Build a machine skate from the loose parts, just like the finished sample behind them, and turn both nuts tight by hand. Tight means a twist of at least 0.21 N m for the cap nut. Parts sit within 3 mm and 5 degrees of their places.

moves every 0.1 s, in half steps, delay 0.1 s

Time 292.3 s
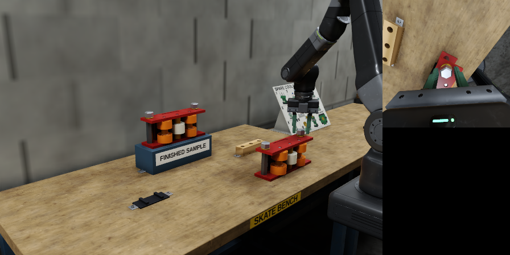C516 R606597579500600500596500473039e618468520

R500500498500394500500
R500498498500394500500
R500498500500396500500
R500498500500396500500
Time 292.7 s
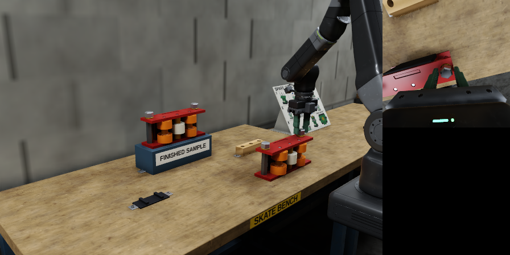C516 R606597579500600500580500559039e618468520

R502500498500394500500
R502500498500394500500
R500498498500396500500
R500498498500396500500
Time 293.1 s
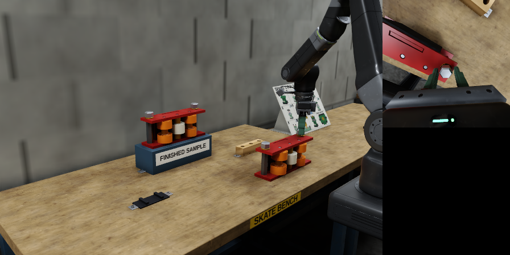C516 R606598579500600500523500597039e618468521

R500498498502394500500
R500500498502394500500
R500500498500396500500
R502500498500396500500
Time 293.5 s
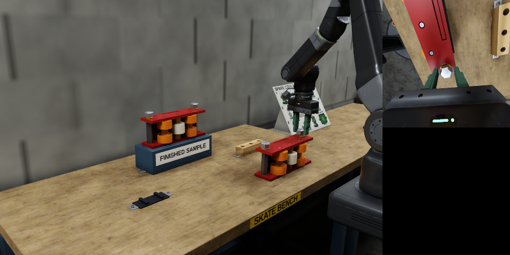C516 R606598579500600500437500578039e618468520

R502498498500402500500
R500498498500440500500
R500498498500480500500
hold
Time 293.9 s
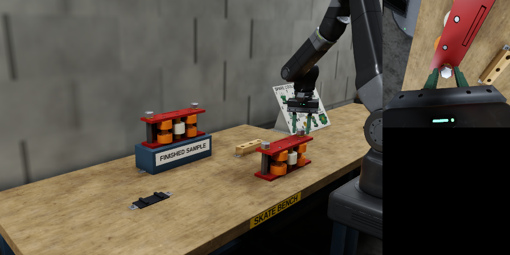C516 R606597579500600500405500532039e618468521

R500498498500500500461
hold
hold
R502500500
hold
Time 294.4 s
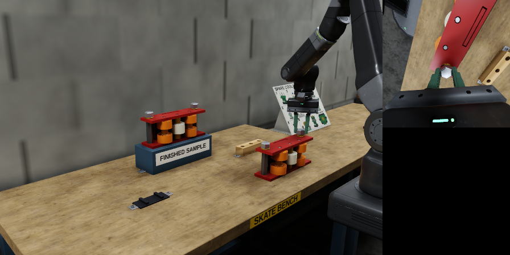C516 R606597579500600499405500532028e618468521

hold
R500500500502508500500
R500500500502544500500
R500500500500584500500
R500500500500602500500
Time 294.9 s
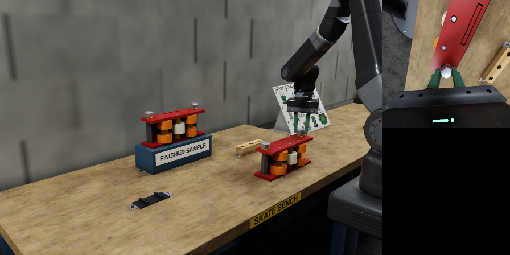C516 R606597579500600500411500545028e618468521

R500500500502606500500
R502500500500606500500
R502500500500604500500
R502500500500604500500
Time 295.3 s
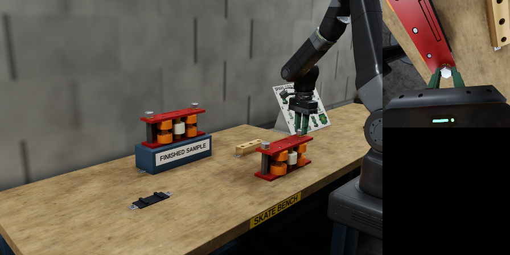C516 R606597579500600499470500595028e618468521

R500500500500606500500
R500500500500606500500
R500500500500604500500
R502500500500604500500
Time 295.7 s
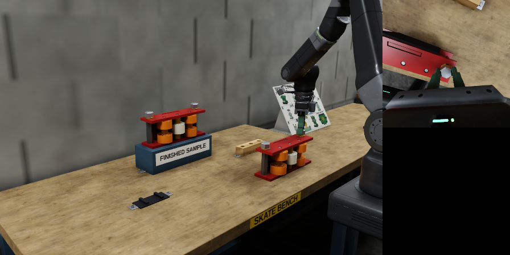C516 R606597579500600500539500592028e618468521

R502500500500606500500
R502500500500606500500
R500500500500604500500
R500500500500604500500
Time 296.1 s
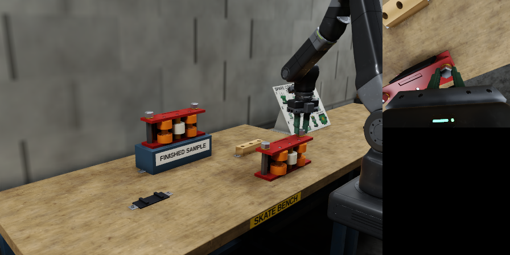C516 R606598579500600500596500526028e618468520

R500500500500606500500
R502500500500606500500
R502500500500606500500
R502500500500606500500
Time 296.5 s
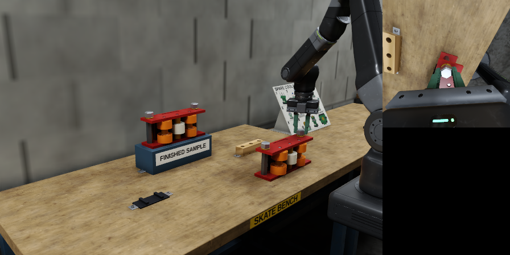C516 R606598579500600500586500449028e618468521

R500500500500604500500
R500500500500604500500
R500500500500606500500
R502500500500606500500
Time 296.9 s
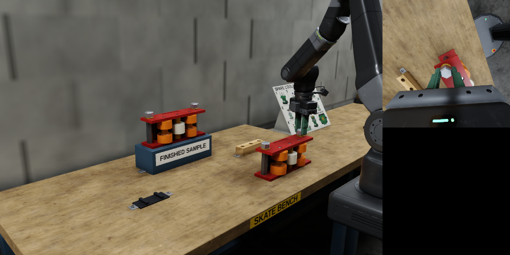C516 R606598579500600500523500403028e617468521

R502500500500604500500
R500500500500604500500
R500500500500598500500
R500500500500560500500
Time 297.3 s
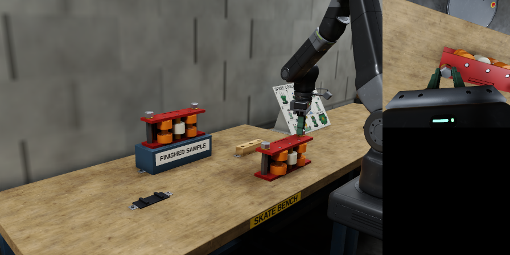C516 R606598579500600500445500416028e617468521

R500500500500520500500
hold
hold
R502500500500500500511
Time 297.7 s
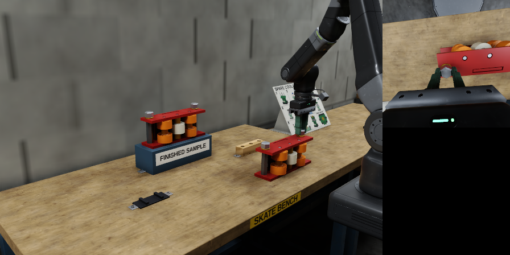C516 R606598579500600500425500434028e617468521

hold
hold
hold
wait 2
R500498496500492500500
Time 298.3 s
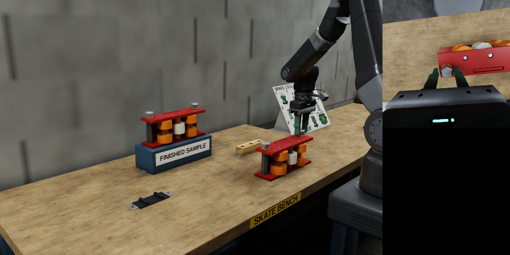C516 R606598579500600500425500434039e617468521

R500498496500454500500
R500498498500416500500
R500500500500398500500
R500500498500394500500
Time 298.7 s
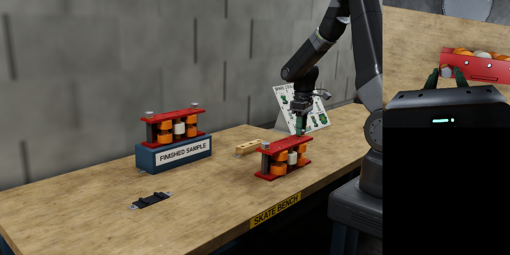C516 R606598579501600500451500413039e617468521

R500498498500396502500
R502498498500396502500
R502500498500394500500
R500500498500394500500
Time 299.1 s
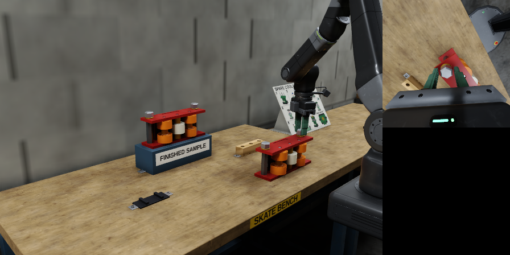C516 R606598579500600500528500404039e618468521

R500498498500396500500
R502498498500396500500
R500498498500394500500
R500500498500394500500
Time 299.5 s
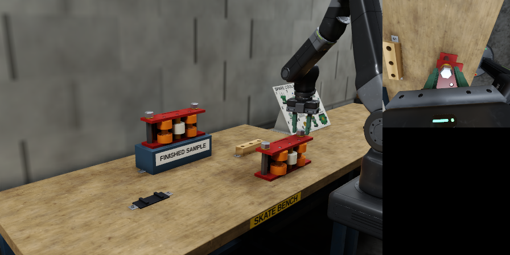C516 R606598579500600500589500454039e618468521

R500500498502396500500
R502498498502396500500
R500498498500394500500
R500500500500394500500
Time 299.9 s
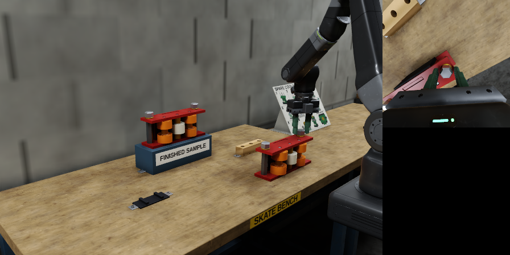C516 R606598579500600500595500532039e618468520

R500500500500396500500
R502498498500396500500
R502498498500396500500
R500498498502394500500
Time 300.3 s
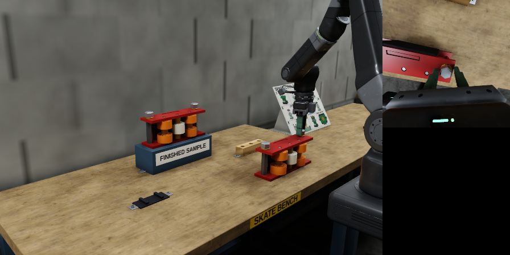C516 R606598579499600500551500586039e618468521

R500500498502394500500
R500500498500396498500
R500498498500396498500
R500498498500394500500
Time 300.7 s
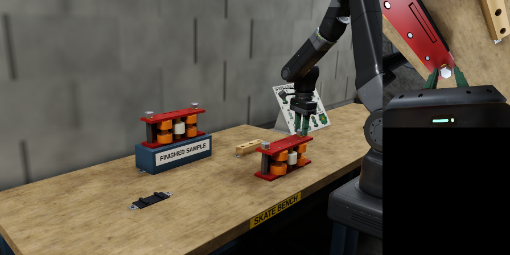C516 R606598579500600500473500596039e617468521

R502498498500394502500
R502500498500402500500
R500500498502440500500
hold
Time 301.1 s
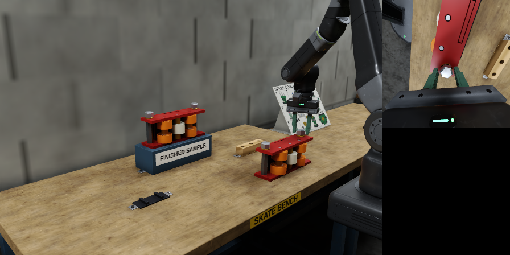C516 R606598579500600500408500540039e618468521

R502498498500498500500
R502498500500500500461
hold
hold
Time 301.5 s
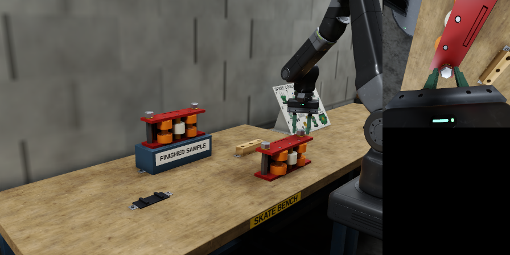C516 R606598579500600500405500532039e618468521

hold
hold
hold
R500500498500508500500
R500500498500546500500
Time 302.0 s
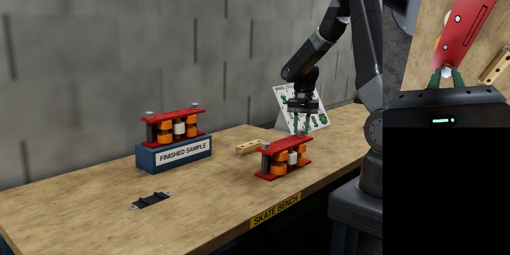C516 R606598579500600500405500532028e618468521

R500500498500584500500
R500500498500600500500
R500500498500604500500
R500500498500606500500
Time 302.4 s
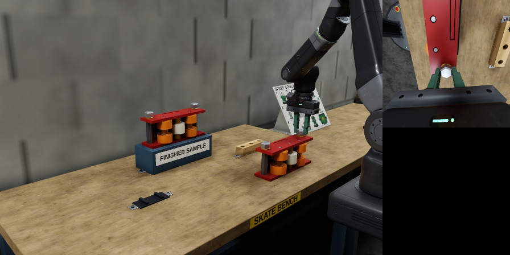C516 R606598579500600500435500576028e617468521

R500500498500606502500
R500500498500604502500
R500500498500604500500
R498500500500606500500
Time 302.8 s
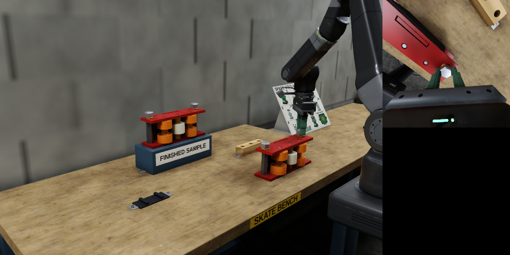C516 R606598579500600500509500600028e618468521

R498500500500606500500
R500500500500604500500
R500500500500604500500
R500500500500606500500
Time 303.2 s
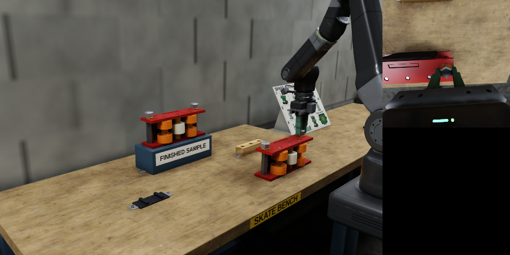C516 R606598579500600500572500570028e617468521

R500500500500606500500
R500500502500604500500
R500500502500604500500
R500500502502606500500
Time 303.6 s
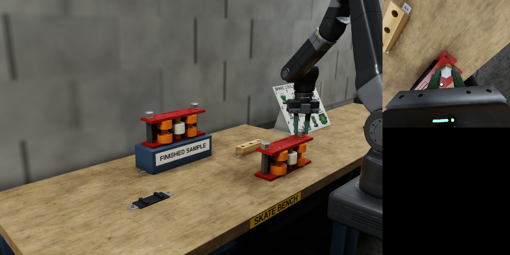C516 R606598579500600500599500487028e617468521

R502500502502606500500
R502500500502604500500
R502500500500604500500
R502500500500606500500
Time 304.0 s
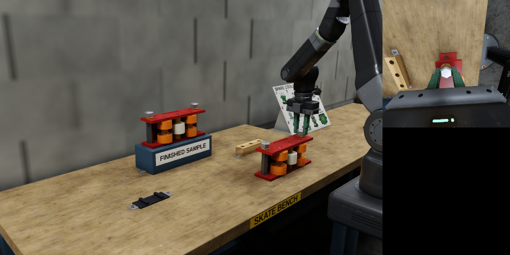C516 R606598579500600500559500420028e617468521

R502500500500606500500
R502500500500604500500
R502500500500604500500
R502500500500606500500
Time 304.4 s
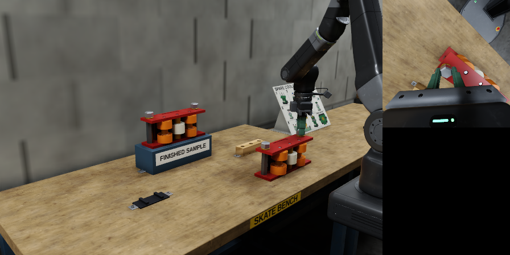C516 R605598579500600500483500401028e617468521

R502500498500598500500
R502498498500560500500
R502498498500520500500
hold
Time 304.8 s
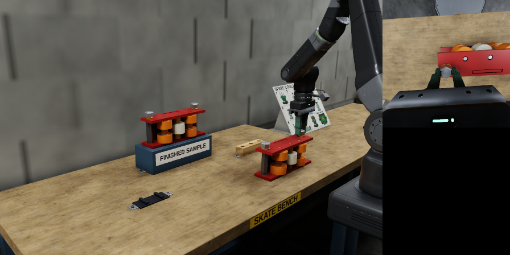C516 R606598579500600500426500432028e617468521

hold
R502498498500500500511
hold
hold
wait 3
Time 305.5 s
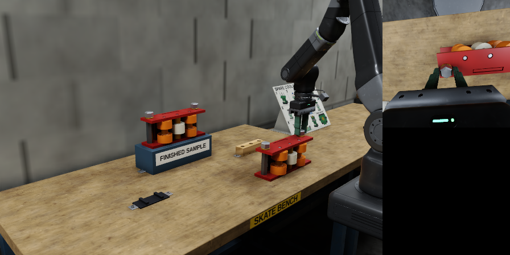C516 R606598579500600500425500433039e617468521

R500500498500476500500
R500500498500434500500
R500500498500404500500
R502498498500396500500
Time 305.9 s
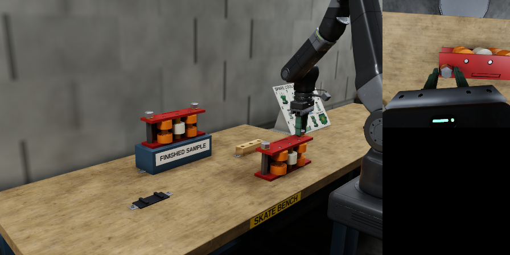C516 R606598579500600500443500418039e617468521

R502498498502396500500
R500498498502396500500
R500500498500394500500
R500500500500394500500
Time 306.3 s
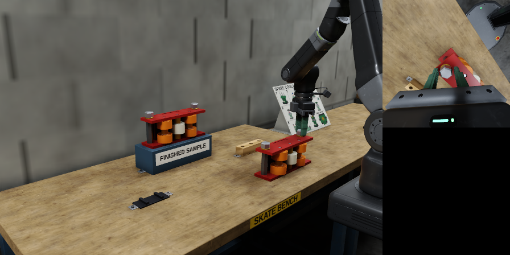C516 R606598579500600500509500400039e617468521

R502498500500396500500
R500498498500396500500
R500498498500394500500
R500500498500394500500
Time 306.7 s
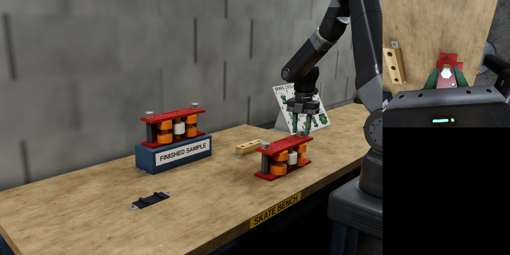C516 R606598579500600500584500446039e618468521

R502500498500396500500
R502500498500396500500
R500498498500394500500
R500498498500394500500
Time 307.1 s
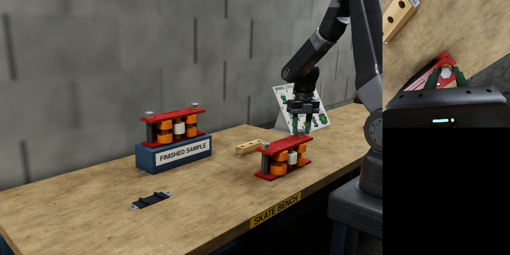C516 R606598579500600500597500523039e618468521

R500498498502396500500
R500498498502396500500
R500500498500394498500
R500500500500394498500
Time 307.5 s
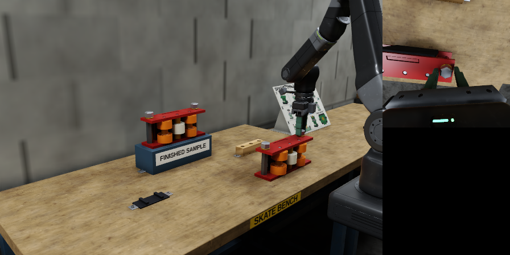C516 R606598579499600500551500586039e618468521

R502498498500396500500
R502498498500396500500
R502500498500394500500
R500500498500394500500
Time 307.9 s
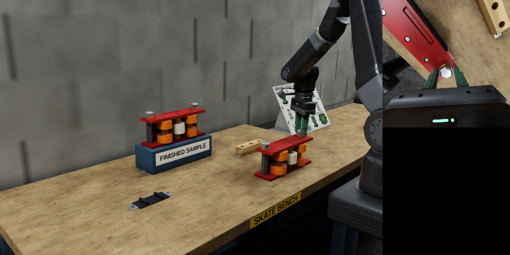C516 R606598579500600500473500596039e617468521

R500498498500396500500
R500498498500396500500
R500498498500420502500
R500500498500462502500
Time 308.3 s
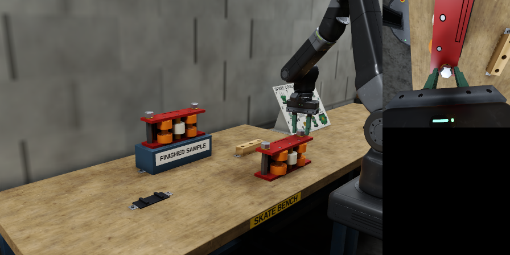C516 R606598579500600500412501547039e617468521

hold
hold
R502498498500500500461
hold
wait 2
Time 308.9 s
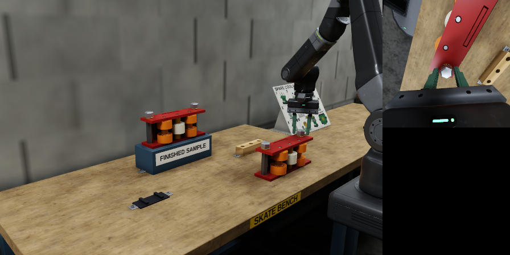C516 R606598579500600499405500531039e618468521

hold
hold
R500498498502522500500
R500500498500564500500
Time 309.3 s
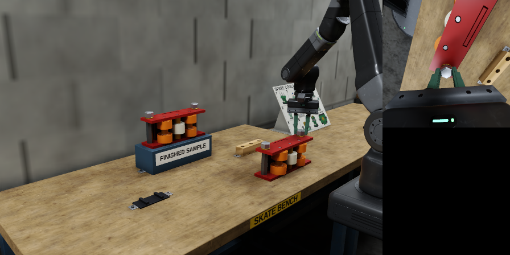C516 R606598579500600499405500531028e618468521

R500500498500590500500
R500500498500598500500
R500500498500600500500
R500500498500598500500
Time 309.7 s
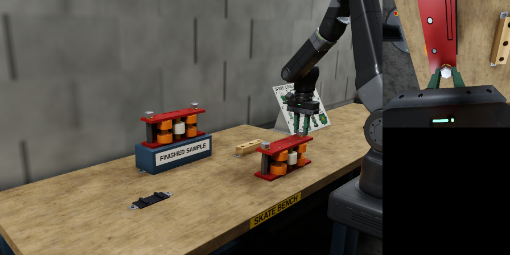C516 R606598579500600500432500573028e617468521

R500500500500598500500
R500500500500600500500
R500500500500600500500
R500500500500598500500
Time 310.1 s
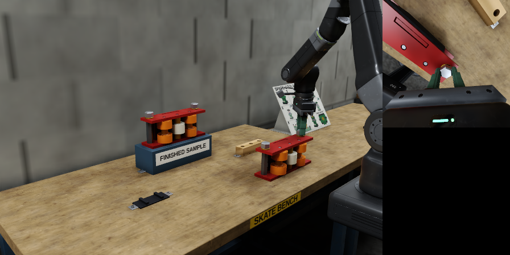C516 R606598579500600500511500599028e617468521

R500500500500598500500
R500500500500600500500
R500500500500600500500
R500500500500598502500
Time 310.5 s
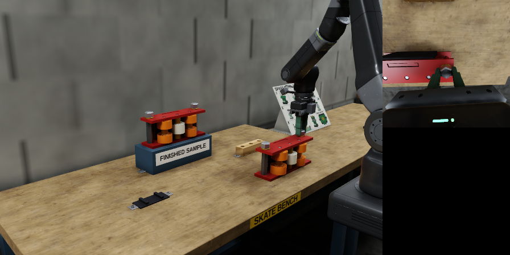C516 R606598579500600500576500565028e617468521

R500500500500598502500
R500500500500600502500
R500500500500600502500
R500500500500600502500
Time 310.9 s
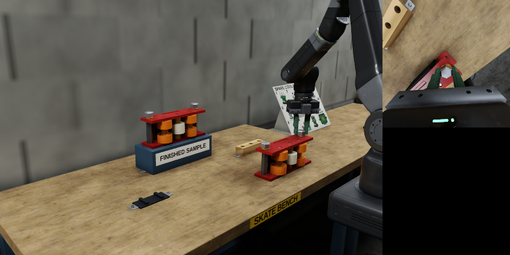C516 R606598579500600500600500504028e617468521

R500500500500600502500
R500500500500598502500
R502500500500598500500
R502500500500600500500
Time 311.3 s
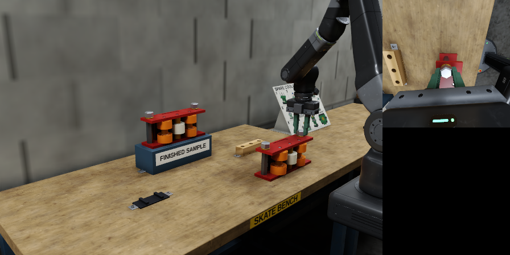C516 R606598579500600500569500427028e617468521

R502498500500578500500
R502498500500536500500
hold
hold
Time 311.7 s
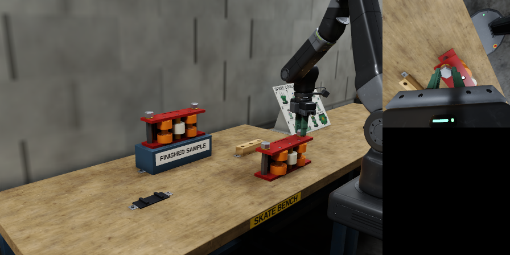C516 R606598579500600500523499403028e617468521

R500498500502504500516
hold
R500498500500502500500
R502500498
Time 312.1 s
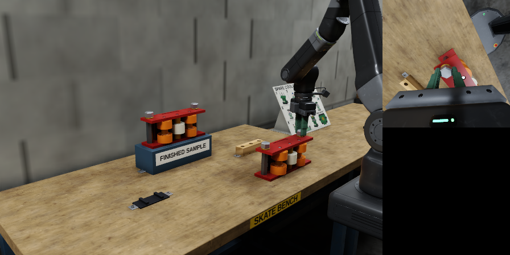C516 R606598579500600500522500402040e617468521

R502498498
R502488498
R502476496
R501458490
